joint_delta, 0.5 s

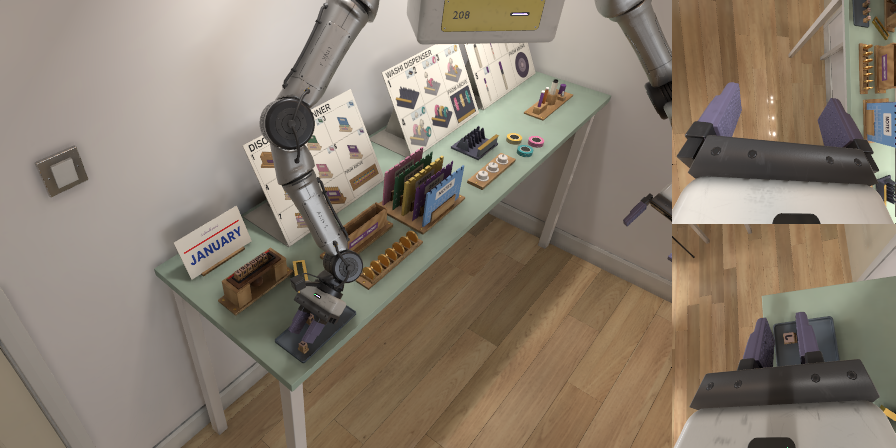R joints 40 37 -107 63 -5 -60 -39, 466 -416 67, 58 -53 -62, -68 -73 -1, 29. L joints 1 41 -11 103 79 -65 137, 442 286 299, 28 -67 -68, -82 -54 19, 94. Torso joints 747. Camera 1208 -382 1024, -75 4 -66, 5 100 0

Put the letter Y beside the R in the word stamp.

R474456504405487544521500
